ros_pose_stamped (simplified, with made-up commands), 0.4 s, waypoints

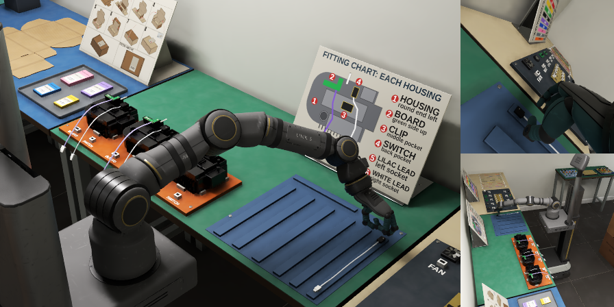R 592 -267 41, 0 -7 -100, 1 -100 7, 12, tips 14 22 91, 14 57 92, 6 37 63. Base. Camera -512 -936 1079, 57 61 -55, 73 -69 -1
pose: {position: {x: 0.5923, y: -0.2671, z: 0.0408}, orientation: {x: 0.999, y: 0.006, z: -0.002, w: 0.036}}
gripper: {position: 0.0124}
thumb: {thumb_x: 0.0144, thumb_y: 0.0218, thumb_z: 0.0908}
index: {index_x: 0.0143, index_y: 0.0571, index_z: 0.0916}
middle: {middle_x: 0.0055, middle_y: 0.0366, middle_z: 0.0625}
base: {forward: 0.0000, left: 0.0000, turn_left: 0.000}

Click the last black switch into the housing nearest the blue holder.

pose: {position: {x: 0.6014, y: -0.2683, z: 0.0092}, orientation: {x: 0.999, y: 0.002, z: 0.002, w: 0.033}}
thumb: {thumb_x: 0.0144, thumb_y: 0.0217, thumb_z: 0.0908}
index: {index_x: 0.0143, index_y: 0.0571, index_z: 0.0911}
middle: {middle_x: 0.0055, middle_y: 0.0366, middle_z: 0.0627}
base: {forward: 0.0000, left: -0.0001, turn_left: 0.000}
